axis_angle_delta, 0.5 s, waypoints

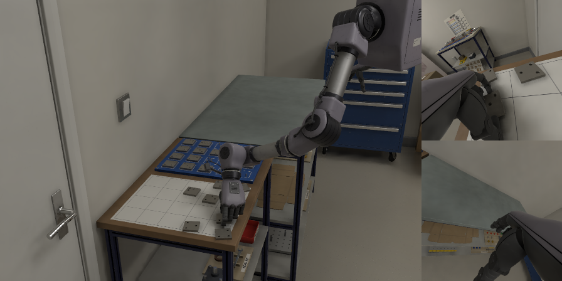R 363 -401 196, 0 0 -100, 100 0 0, 96, tips 15 -12 123, 26 105 124, 5 106 125, -16 106 122, -40 102 103. L 196 643 -4, 11 12 -99, 82 -57 2, 28, tips 15 -16 108, 24 -76 109, 5 -44 74, -11 -40 65, -27 -38 59. Base. Camera -676 1476 809, 68 -61 -40, -68 -74 -2

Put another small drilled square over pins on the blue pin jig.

right position: 0.0 -0.1 0.0; rotation: -0.93 0.34 -0.13 0.1
left position: -0.1 -0.3 0.8; rotation: -0.87 0.38 -0.32 0.5; gripper: 1.2; thumb: 0.2 -2.1 -0.4; index: -0.1 1.9 -0.7; middle: 0.0 0.0 -0.5; ring: 0.0 0.0 -0.6; little: 0.0 0.0 -0.4
base: 0.0 0.0 0.0
